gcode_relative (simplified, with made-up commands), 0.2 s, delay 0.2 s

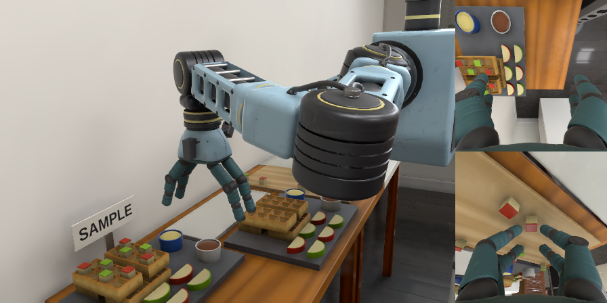R 423 -315 898, -24 29 -93, -77 -64 0, 26, tips 19 -21 131, 19 21 131, -19 21 131, -19 -21 131. L 289 384 1053, 0 0 -100, -100 -9 0, 112, tips 19 72 127, 19 -72 128, -19 -73 128, -19 72 127. Base. Camera -127 889 1331, 57 -78 -28, -81 -58 -4

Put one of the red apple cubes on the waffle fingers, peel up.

T1 G91 G1 X0.0 Y0.0 Z0.0 A0.0 B0.0 C0.0 S23.4
T1 M100 (thumb) 0.0 2.5 0.0
T1 M100 (index) 0.0 -2.4 0.0
T1 M100 (middle) 0.0 -2.5 0.0
T1 M100 (ring) 0.0 2.5 0.0
